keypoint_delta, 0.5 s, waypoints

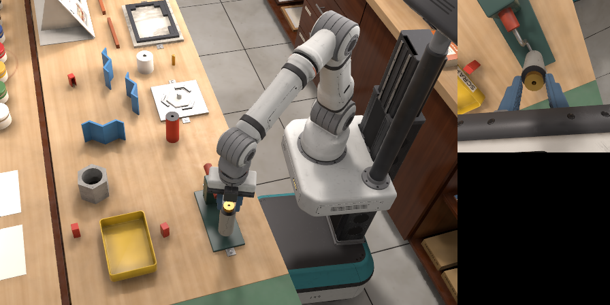R 80 1102 744, 0 100 0, 100 0 -8, 34. Camera 1256, 6 77 64, 100 -7 0

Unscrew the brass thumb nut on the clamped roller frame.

R500500499534500548466500456
